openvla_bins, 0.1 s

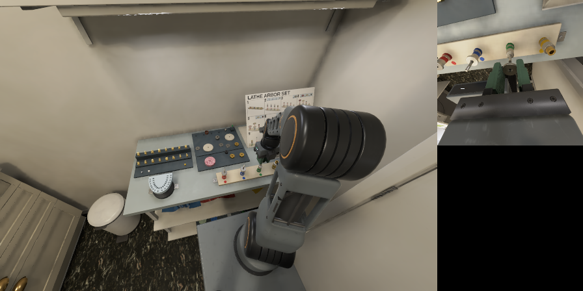R 208 63 680, 0 66 75, 97 -18 16, 25. Base. Camera 664, 0 -67 -75

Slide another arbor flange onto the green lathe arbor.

128 130 130 128 128 128 0 128 128 128
